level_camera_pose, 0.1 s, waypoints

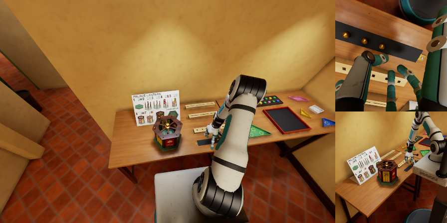R 352 913 508, 0 100 0, -90 0 44, 28, tips 0 -22 147, 111 -36 131, 13 18 147, -13 18 146, -112 -36 129. Base. Camera 1816, 0 76 64, 100 0 0
R588728377500600500410500544028t500500500i500500500m500500500r500500500l500500500 B500500500

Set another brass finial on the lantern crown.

R595733375501600500408501540028i501499498 B500501500
